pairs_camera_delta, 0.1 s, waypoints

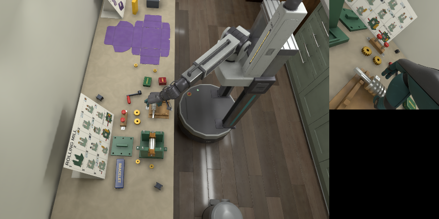R -75 -31 1493, -5 31 95, -100 -5 -4, 56, tips 15 12 122, 24 83 123, 6 83 123, -9 32 78, -18 33 70. Base. Camera 1370, 6 -47 -88

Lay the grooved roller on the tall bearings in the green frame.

position x=-2 y=+9 z=+21 rotation rx=-0.3 ry=+0.2 rz=-0.5 grip=-8 thumb thumb_x=+0 thumb_y=+5 thumb_z=+0 index index_x=+0 index_y=-3 index_z=+0 middle middle_x=+0 middle_y=-4 middle_z=+0 ring ring_x=+0 ring_y=-1 ring_z=-1 little little_x=+0 little_y=+0 little_z=+1 | base forward=+0 left=+0 turn_left=+0.0
